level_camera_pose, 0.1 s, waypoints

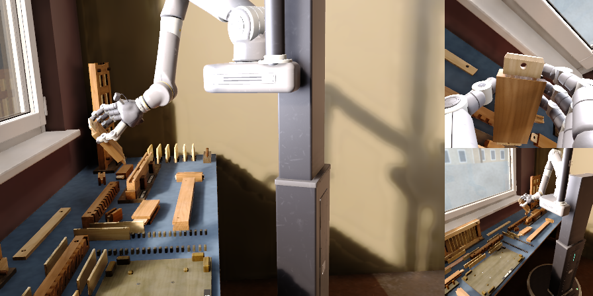R -464 261 1614, -88 48 -1, -29 -51 81, 69, tips 0 -46 175, 30 43 177, 0 46 178, -30 43 178. Base. Camera 529, -1 21 98, 100 4 0
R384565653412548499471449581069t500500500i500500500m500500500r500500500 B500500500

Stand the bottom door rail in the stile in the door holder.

R390561653406534499484458589054t500525495i500488498m500483498r500487498
